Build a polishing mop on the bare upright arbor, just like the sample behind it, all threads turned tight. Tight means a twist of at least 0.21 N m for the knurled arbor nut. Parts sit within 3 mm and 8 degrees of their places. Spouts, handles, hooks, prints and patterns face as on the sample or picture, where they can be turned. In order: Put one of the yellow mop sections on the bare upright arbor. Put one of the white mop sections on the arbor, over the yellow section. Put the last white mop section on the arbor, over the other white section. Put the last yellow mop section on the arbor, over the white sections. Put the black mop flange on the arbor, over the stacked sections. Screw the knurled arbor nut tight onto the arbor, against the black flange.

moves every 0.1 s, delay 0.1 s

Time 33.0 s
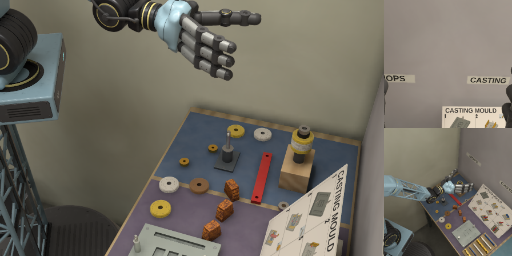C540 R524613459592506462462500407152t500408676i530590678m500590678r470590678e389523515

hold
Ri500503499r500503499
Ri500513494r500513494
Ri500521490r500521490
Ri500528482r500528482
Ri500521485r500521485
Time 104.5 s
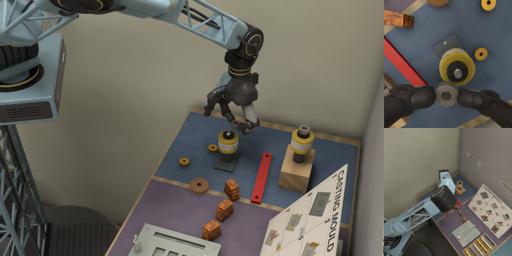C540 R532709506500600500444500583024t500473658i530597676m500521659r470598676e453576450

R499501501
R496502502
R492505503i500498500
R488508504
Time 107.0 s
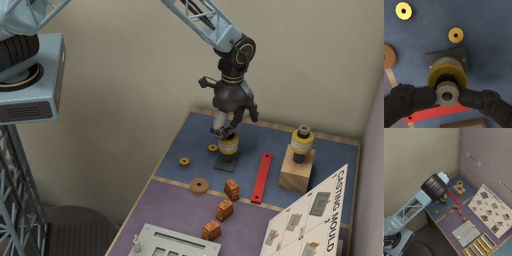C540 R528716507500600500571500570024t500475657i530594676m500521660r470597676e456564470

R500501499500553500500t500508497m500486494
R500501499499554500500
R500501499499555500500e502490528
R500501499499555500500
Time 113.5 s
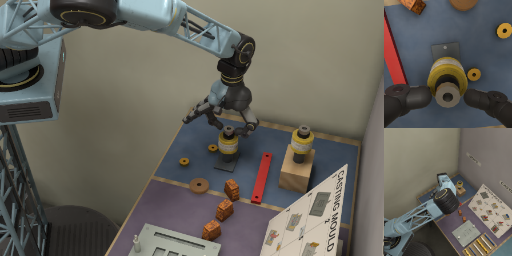C540 R527716507500600500413500549037t500469657i530625657m500529660r470624657e454581447

Rt500505500m500495500
R499499500
Rm500495500
Rt500503500m500495500
Rm500495500
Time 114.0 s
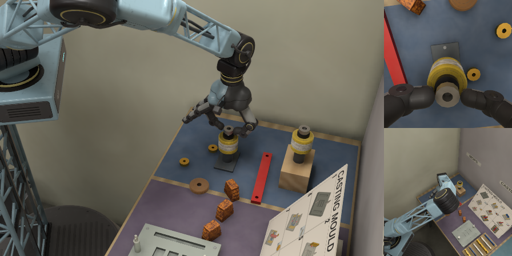C540 R527716507500600500413500550029t500473658i530625657m500525660r470624657e454581447

Rt500499500m500498499
Rt500503498i500495505m500493496r500496503
Rt500506496i500493506m500488493r500493505
Rt500508496i500493506m500487493r500492506
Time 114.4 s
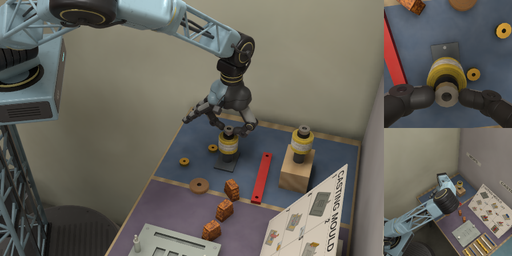C540 R527716507500600500413500550026t500473658i530623658m500522659r470623658e454581447

R500500500500501500500t500509496i500492506m500487494r500492506
R500500501500510500500t500509497i500492506m500487495r500493505e500499501
R500500501500522500500i500492506r500492505
R500500500500534500500i500492505r500492505
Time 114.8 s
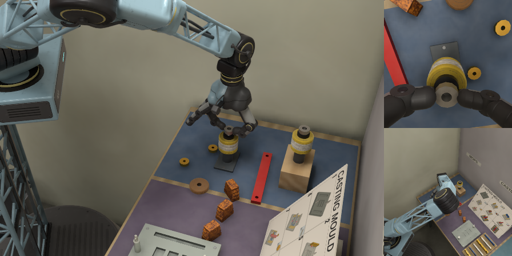C540 R527716507500600500418500557023t500474657i530614666m500521659r470613665e454581447

R500500500500542500500i500492505r500493504e502484517
R500500501500547500500i500492505r500495503
R500500500500550501500i500492505r500495503e502484521
R500500500499550501500
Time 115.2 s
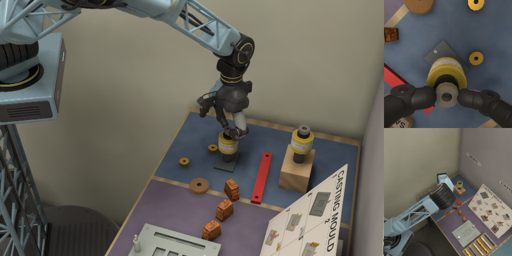C540 R527716507500600500464500593023t500474657i530604672m500521659r470606669e455575453

R501500500499550501500i500496502r500496503e502485522
R501500500500550500500r500496503
R501501499500551500500
R500501499500552500500i500498500r500494503e502485525
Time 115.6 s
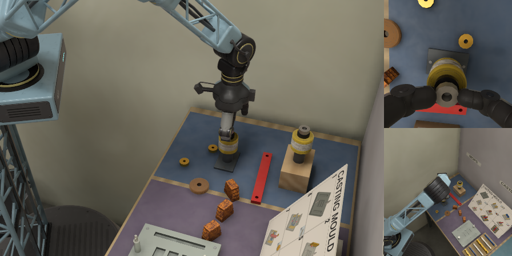C540 R527716507500600500533500594023t500474657i530599675m500521659r470601673e456568463

R500501500499552500500i500498501r500494503
R500501500499552500500
R500501500500553500500i500497501e503489525
R500501499500554500500
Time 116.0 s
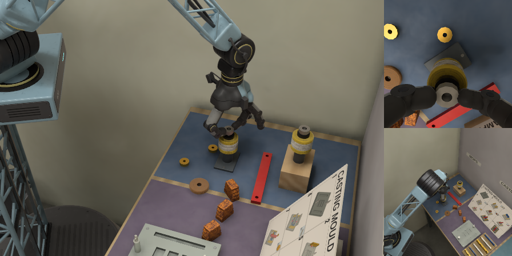C540 R527716507500600500588500548023t500474657i530598675m500521659r470596676e457562474

R500501498500555501500
R500501500500555501500
R500501500499555500500e502492527
R499501499499554500500
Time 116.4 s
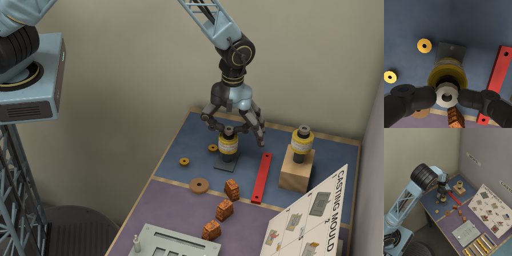C540 R527716507500600500596501474023t500474657i530594676m500521659r470595676e458558484

R499501499499555500500
R499501500499556500500
R500501500499557500500
R500501500500557500500e502497526
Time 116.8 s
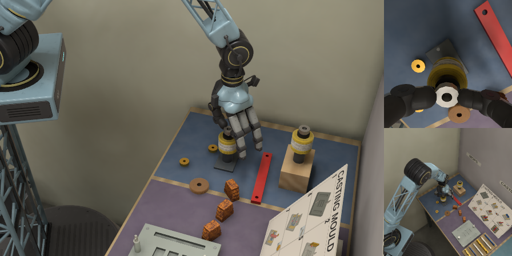C540 R527716507500600500550500413023t500474657i530594676m500521659r470595676e458555496

R499501500500557500500
R499501499499558500500
R499501500499558501500e503499529
R499501501499557501500
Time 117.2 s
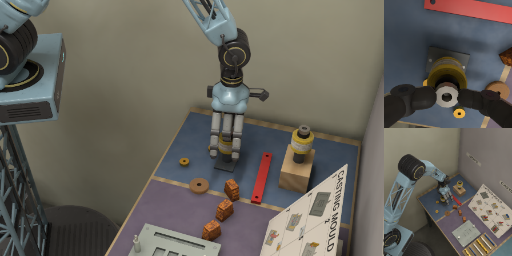C540 R527716507500600500472500404023t500474657i530594676m500521659r470595676e459554507

R499501500499557500500
R499501500499558500500e503501529
R500501500499554500500
R500502500499544501500
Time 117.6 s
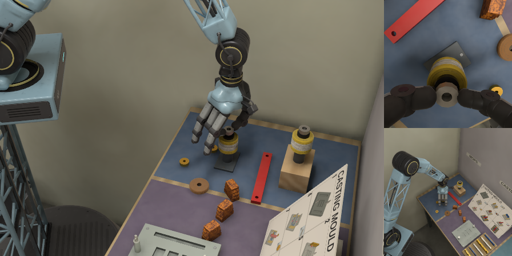C540 R527716507500600500411500454023t500474657i530594676m500521659r470595676e460554518

R500501500499531500500
R499501501499516500500
R499501500
hold
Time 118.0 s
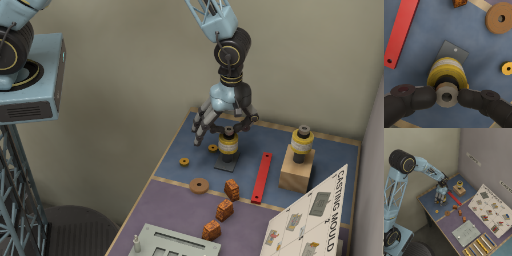C540 R527716507500600500400500490023t500474657i530594676m500521659r470595676e460554526

hold
Rt500507497m500488495
R500501500500498500500t500503499m500494498
Rt500499500m500499500
Rm500501500
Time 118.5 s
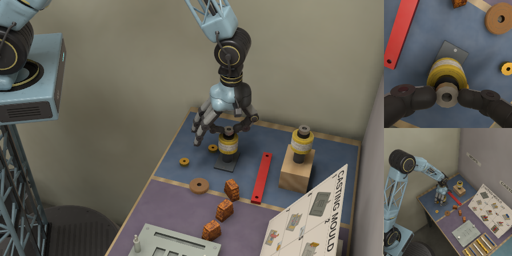C540 R527716507500600500401500489024t500474657i530594676m500521660r470595676e460554526

Rt500499500
R500501500500498501500t500499500m500501500
R500501500501488501500t500498500m500502500
R500501500501476500500t500495501i500506497m500506500r500505497e500499483
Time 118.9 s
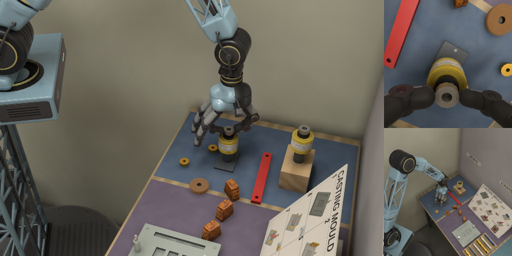C540 R527716507500600500401499483028t500472657i530594676m500523660r470595676e461554525

R500501499501461500500t500494501i500516492m500507500r500516492
R500500499500450500500t500496501i500517491m500505500r500517491
R500500500500444500500t500499500i500516490m500501500r500520487e497499471
R500499500501443499500t500501500i500515489r500515489
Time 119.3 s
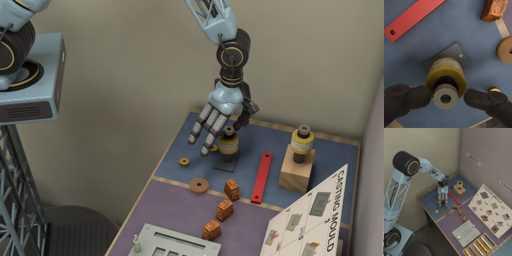C540 R527716507499600499424499435038t500468658i530609669m500529660r470610669e460554519

R500499499501443500500i500513490r500512491
R501499500501443500500r500507494
R501500501501443500500i500505496
R501500500501443500500
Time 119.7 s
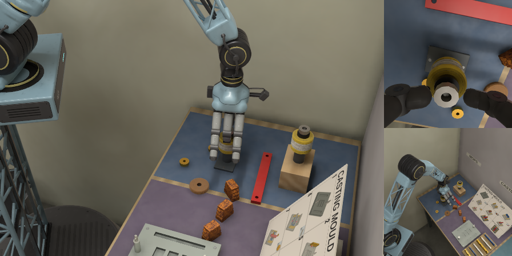C540 R527716507500600499494499400037t500469658i530623658m500529660r470623658e459554507

R500500499501443500500e498504468
R500500501501443500500r500501499
R500500500501443500500
R500500500501444500500
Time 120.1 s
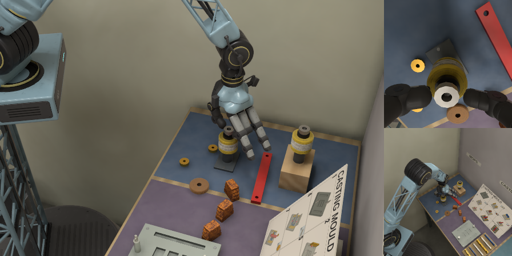C540 R527716507500600499568500427036t500469658i530625657m500528660r470624657e458555495

R500500501501445500500e498508469
R500500501501445500500
R500500500501446500500
R500500501501446500500
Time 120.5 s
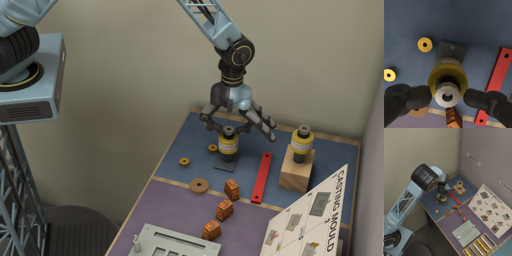C540 R527716507500600500600500505036t500469658i530625657m500528660r470625657e457559481

R500500501501447500500e498513470
R500499500501447500500
R499500500500448500500
R500500501500448499500e498514473
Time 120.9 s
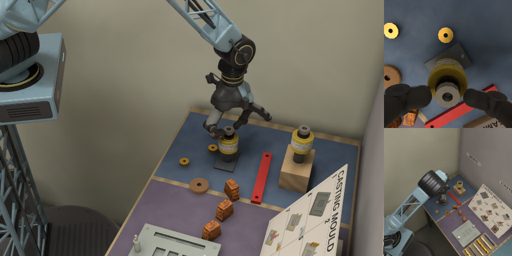C540 R527716507500600500570500572036t500469658i530625657m500528660r470625657e456564470

R500500501501449500500
R499500499501450500500
R499500500501450500500
R499500502500450499500e498517476
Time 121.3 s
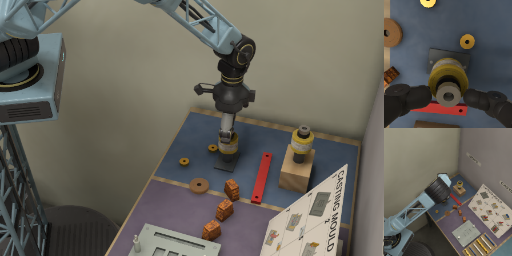C540 R527716507500600500514500599036t500469658i530625657m500528660r470625657e456569462

R500500500500451500500
R500501499500452500500
R500500500501452500500
R499500500501455500500e497517480
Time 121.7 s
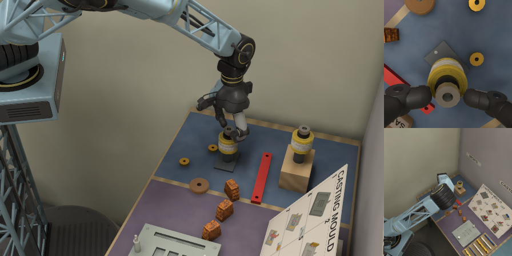C540 R527716507500600500448500586036t500469658i530625657m500528660r470625657e455576453

R499500500500463500500
R500500500500474499500
R500500501500487500500
hold
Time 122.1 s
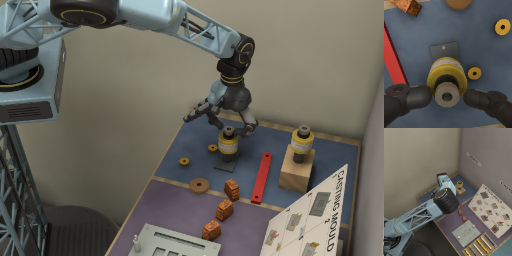C540 R527716507500600500415500552036t500469658i530625657m500528660r470625657e454581447

hold
hold
Rt500502500m500499500
Rt500505500m500495500
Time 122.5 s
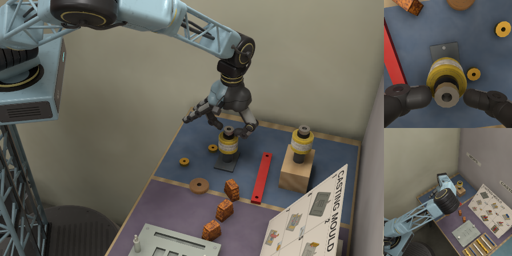C540 R527716507499600500415500552036t500469658i530625657m500528660r470625657e454582446

R501499501
Rt500504500m500495500
Rt500503500m500495500
Rt500503500m500495500
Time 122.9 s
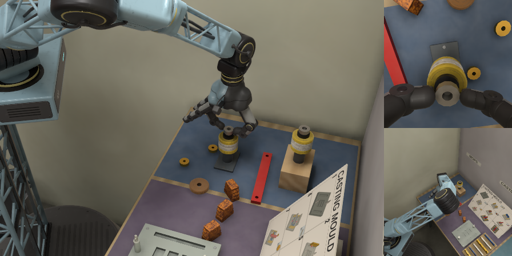C540 R527716508499600500415500552026t500473658i530625657m500523660r470625657e455581447

Rt500499499m500498499
Rt500502498i500497503m500494497r500496504
Rt500506496i500493506m500489494r500493506
Rt500508496i500491508m500487494r500493506
R500500500500501500500t500509496i500492507m500487494r500492506
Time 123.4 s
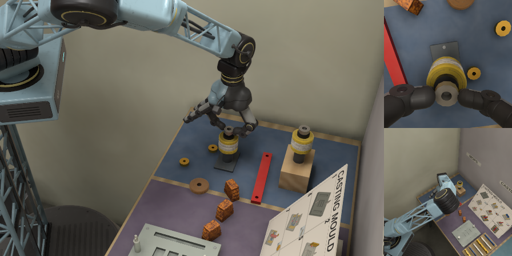C540 R527716508499600500415500552024t500473657i530622659m500521659r470622659e455581447

R500500500500510500500t500509497i500492506r500492506e500498501
R500500500500521500500i500492506m500487495r500492506
R500500500500534500500i500494504r500492505e501488512
R500500501499543500500i500494504r500492505
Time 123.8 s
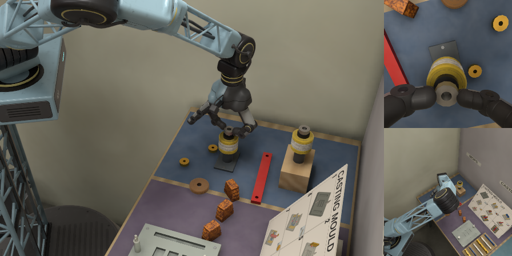C540 R527716507500600500426500567023t500474657i530612668m500520659r470612667e455579449

R500500501499548500500i500497502r500492505e502484520
R500501500500549500500i500496502r500492505
R500501499500549500500r500492505
R500501500500550501500
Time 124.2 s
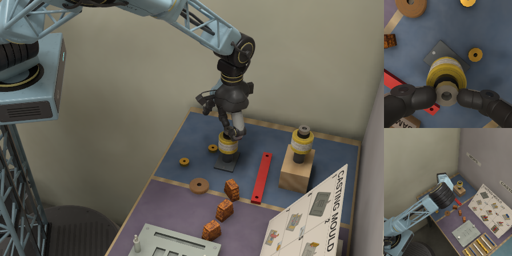C540 R527716508500600500475500597023t500474657i530607671m500520659r470604672e455574455

R501501501500550501500i500496502e503485524
R501501500500551500500i500495503r500499500
R500501499499551500500e502487524
R500501500499552500500
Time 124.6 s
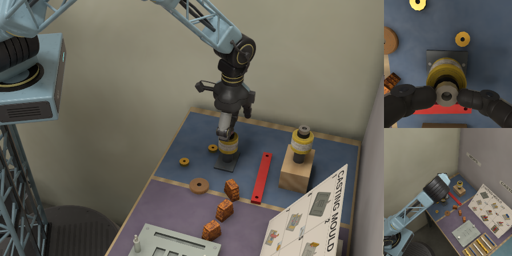C540 R527716507500600500552500586023t500474657i530601674m500520659r470598676e456565468

R500501500500552501500m500486494r500498501
R500501500500553500500
R500501499500553500500e503489526
R500501500499554500500
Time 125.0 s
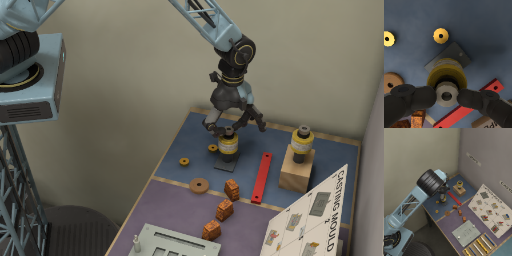C540 R527716507500600500593500538023t500474657i530600675m500520659r470597676e457562476

R500501499499555501500
R500501500499555500500e503492527
R500501500500556500500
R499501499500557500500
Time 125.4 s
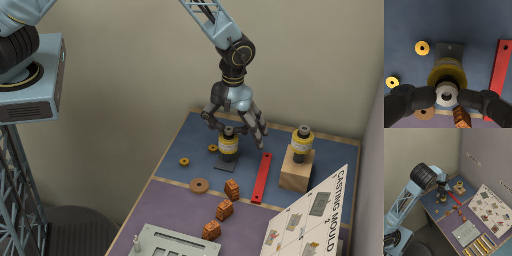C540 R527716507500600500589500454023t500474657i530600675m500520659r470596676e458557489

R500502500499557500500
R500502501499557500500
R499501500499557500500e502496528
R499501499499557500500
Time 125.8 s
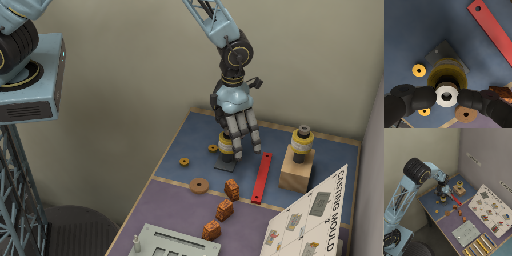C540 R527716507500600500529500404023t500474657i530600675m500520659r470596676e459554501

R499502500499557501500
R499502501499558501500
R499502500499558500500e503500528
R500502500499557500500
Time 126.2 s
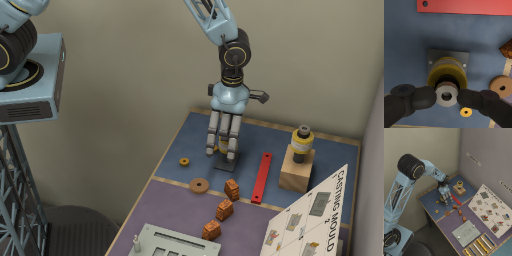C540 R527716507500600500451500413023t500474657i530600675m500520659r470596676e460554513

R499502500499557500500
R500502501499553500500
R499502501499543500500
R499502500500529501500
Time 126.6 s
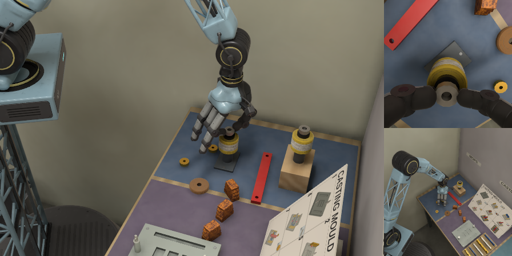C540 R527716507500600500407500464023t500474657i530600675m500520659r470596676e460554521

R499502499500514501500
hold
hold
Rt500507497m500488494
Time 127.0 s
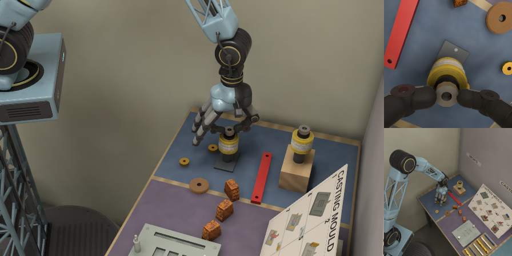C540 R527716507500600500400500490023t500474657i530600675m500520659r470596676e461554525

R499502500500498500500t500503499m500495498
Rt500499500m500499500
Rm500501500
Rt500499500
R500502500500497501500t500499500m500501500
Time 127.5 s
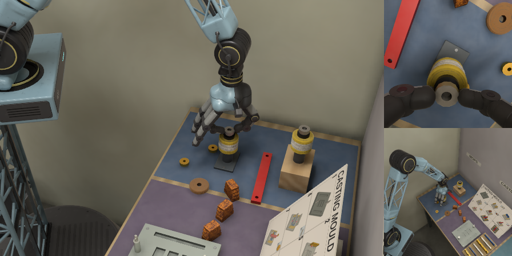C540 R527716507501600500401501489026t500473657i530600675m500522660r470596676e460554525

R500501500500488501500t500498500m500502500
R500501500500477500500t500494501i500506497m500507500r500507497
R499501500501462500500t500493501i500514491m500507500r500516491
R499500499501450500500t500496500i500518488r500517490
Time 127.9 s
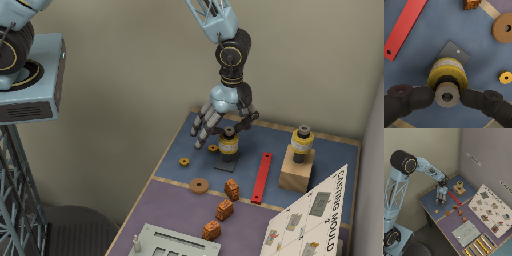C540 R527717507500600500408500460035t500469658i530605672m500527660r470602674e461554522

R500500499501444500500t500501500i500515489m500502500r500514491
R501500500500443500500t500502500i500511491r500512491
R501500500500444500500i500508493m500499500r500510492e498501471
R500500500501444500500r500508493
